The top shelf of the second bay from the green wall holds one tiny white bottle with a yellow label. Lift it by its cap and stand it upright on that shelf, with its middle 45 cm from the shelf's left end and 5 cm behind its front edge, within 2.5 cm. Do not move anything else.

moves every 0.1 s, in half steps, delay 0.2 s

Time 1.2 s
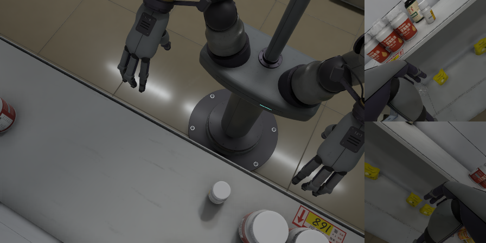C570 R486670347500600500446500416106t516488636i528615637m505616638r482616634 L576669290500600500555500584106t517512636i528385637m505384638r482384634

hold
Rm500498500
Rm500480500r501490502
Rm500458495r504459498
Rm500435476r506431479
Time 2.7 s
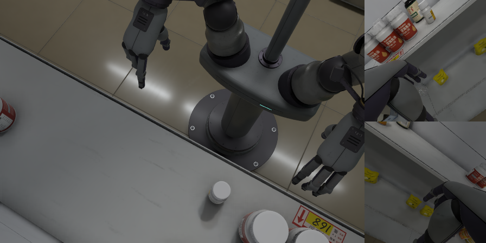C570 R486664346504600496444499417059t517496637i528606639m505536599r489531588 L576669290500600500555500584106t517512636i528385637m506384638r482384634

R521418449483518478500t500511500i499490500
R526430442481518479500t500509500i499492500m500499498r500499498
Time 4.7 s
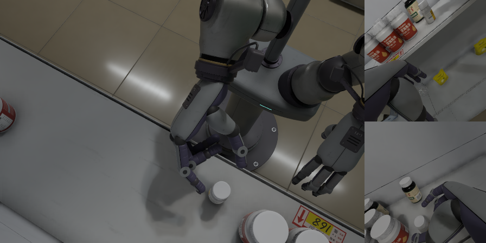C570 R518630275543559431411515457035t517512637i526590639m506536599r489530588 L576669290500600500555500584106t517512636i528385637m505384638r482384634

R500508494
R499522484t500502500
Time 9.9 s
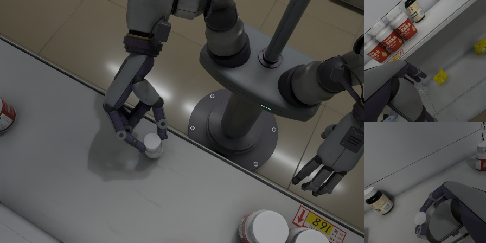C570 R489638292543559431411515457006t516528637i524571638m506532579r489528571 L576669290500600500555500584106t517512636i528385637m505384638r482384634

Rt500498500i500502500
Rt500494500i501507500m500500504r500500504
Rt500493500i501509500m500502510r500501510
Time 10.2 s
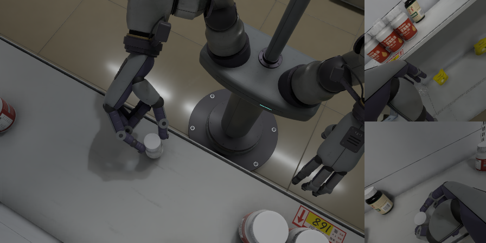C570 R489638292543559431411515457009t516526637i524572638m505532580r489528571 L576669290500600500555500584106t517512636i528385637m505384638r482384634

Rt500495500m500502513r500501510
Rm500503512r500502510
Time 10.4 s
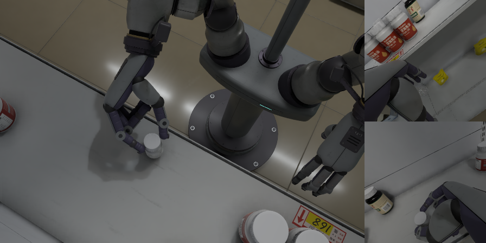C570 R489638292543559431411515457012t516525637i525574638m505531580r489528571 L576669290500600500555500584106t517512636i528385637m505384638r482384634

Rm500503509r500502508
Ri500501500r500501507
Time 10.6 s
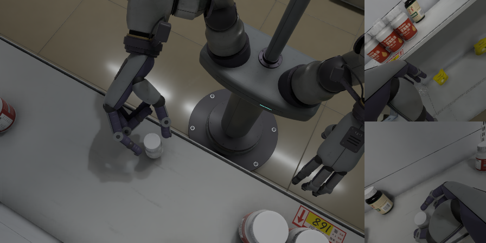C570 R489638292543559431411515457020t516520637i525581638m506533588r489529579 L576669290500600500555500584106t517512636i528385637m505384638r482384634

R499498501t500498500i500503500m500502503r500501504
R495488507t501492500i501508500m500501502
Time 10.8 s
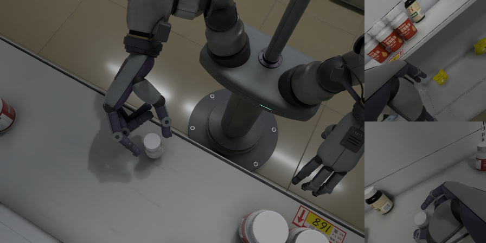C570 R489638292543559431411515457022t516520637i525582638m505534595r489530584 L576669290500600500555500584106t517512636i528385637m505384638r482384634

R493476517
R490462531t500494500
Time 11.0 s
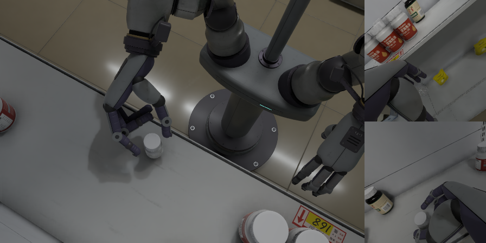C570 R489638292543559431411515457023t516520637i525583638m506536597r489530587 L576669290500600500555500584106t517512636i528385637m505384638r482384634

R489454545
R490452560i500501500
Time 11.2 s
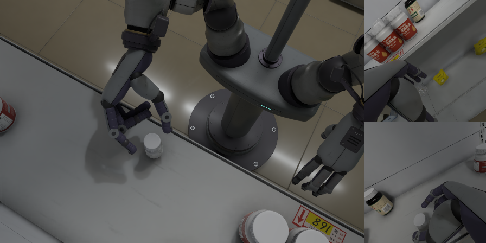C570 R488636293543559431411515457032t517514637i526588638m506536598r489531588 L576669290500600500555500584106t517512636i528385637m506384638r482384634

R492456575
R494464580
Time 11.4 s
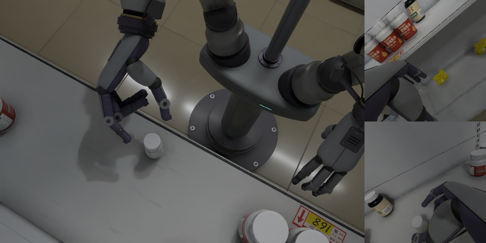C570 R487631298543559431411515457034t517512637i526590638m505536598r489531588 L576669290500600500555500584106t517512636i528385637m505384638r482384634

R498472579
R499480568
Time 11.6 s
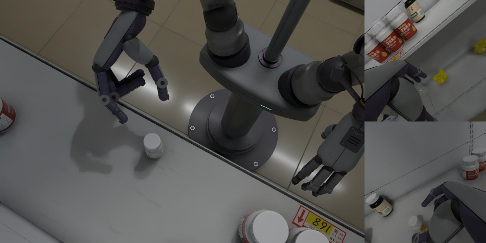C570 R486626306542559431411514457035t516512637i526590638m506536598r489531588 L576669290500600500555500584106t517512636i528385637m506384638r482384634

R500488551
R500496524
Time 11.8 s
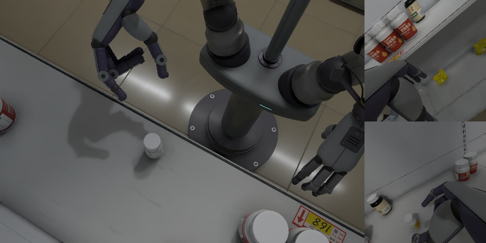C570 R485622315543559431411514457035t516512637i526590638m505536598r489531588 L576669290500600500555500584106t517512636i528385637m506384638r482384634

hold
R500500500
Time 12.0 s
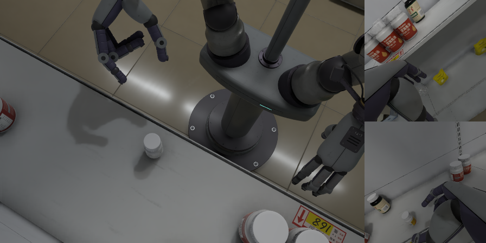C570 R485621321542559431411514457035t516512637i526590638m506536598r489531588 L576669290500600500555500584106t517512636i528385637m506384638r482384634

hold
hold
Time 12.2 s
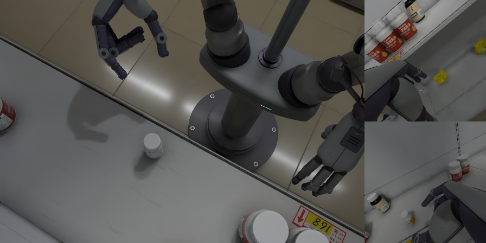C570 R485621322543559431411514457035t516512637i526590638m506536598r489531588 L576669290500600500555500584106t517512636i528385637m505384638r482384634

hold
hold
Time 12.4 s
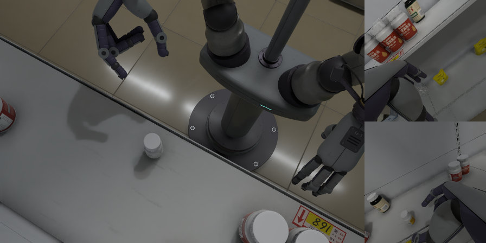C570 R485621322543559431411515457035t516512637i526590638m505536598r489531588 L576669290500600500555500584106t517512636i528385637m505384638r482384634

hold
hold
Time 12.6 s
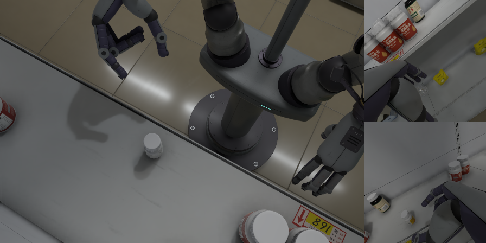C570 R485621322543559431411515457035t516512637i526590638m505536598r489531588 L576669290500600500555500584106t517512636i528385637m505384638r482384634

hold
hold
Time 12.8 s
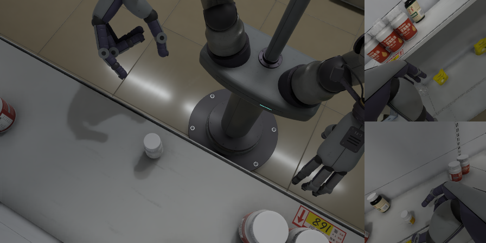C570 R485621322543559431411515457035t516512637i526590638m506536598r489531588 L576669290500600500555500584106t517512636i528385637m506384638r482384634

done
